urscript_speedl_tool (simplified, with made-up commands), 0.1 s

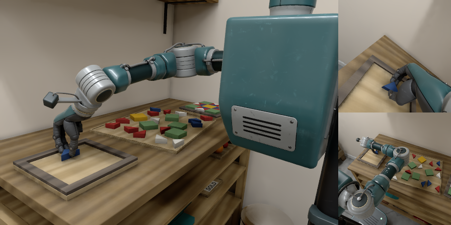R -264 291 648, -2 100 2, -80 -3 60, 20, tips 15 28 124, 24 63 126, 6 63 126, -10 42 60, -21 40 55. Base. Camera 330, 1 26 97, 100 -5 0

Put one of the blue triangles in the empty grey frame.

speedl(in_tool([0.000, 0.000, 0.000, 0.00, 0.00, 0.00]), a=5)
rq_move(207)
set_thumb([0.000, -0.039, 0.008])
set_index([0.006, 0.010, 0.007])
set_middle([0.000, 0.026, 0.008])
set_ring([0.000, 0.000, 0.000])
set_little([0.000, 0.000, 0.000])
set_base([0.000, 0.000, 0.00])
